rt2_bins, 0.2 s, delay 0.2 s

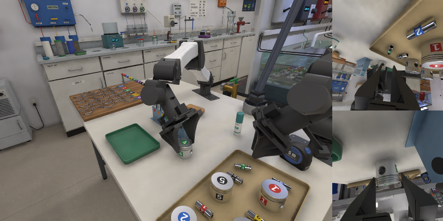R 446 102 40, -19 67 -72, -97 -24 3, 65. L 313 259 76, 45 -53 -72, 72 70 -6, 27. Camera 676 486 398, -36 -81 -46, -90 43 -5

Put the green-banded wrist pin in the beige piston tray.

0 132 121 147 128 124 124 33 127 128 129 128 129 128 163
